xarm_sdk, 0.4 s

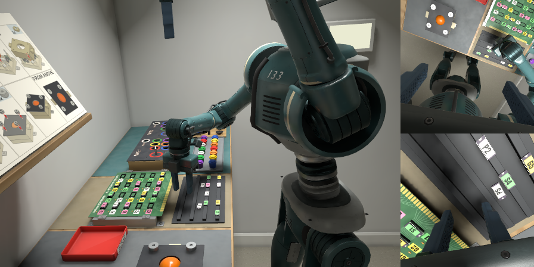R 359 -187 928, 0 0 -100, -83 56 0, 43. L 353 0 1438, 0 0 -100, 0 -100 0, 110. Base. Camera 339 830 1482, -5 -94 -34, -100 7 -7
right.set_servo_cartesian([359.4, -187.2, 928.2, -179.9, 0.0, -124.3])
right.set_gripper_position(329)
left.set_servo_cartesian([352.9, -0.1, 1438.3, 179.9, 0.0, 0.0])
left.set_gripper_position(850)
base.move(0.0, 0.0, 0.0)

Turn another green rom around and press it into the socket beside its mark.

right.set_servo_cartesian([304.7, -169.5, 920.2, -179.8, 0.3, -171.8])
left.set_servo_cartesian([352.8, -0.1, 1438.1, 179.9, 0.0, 0.0])
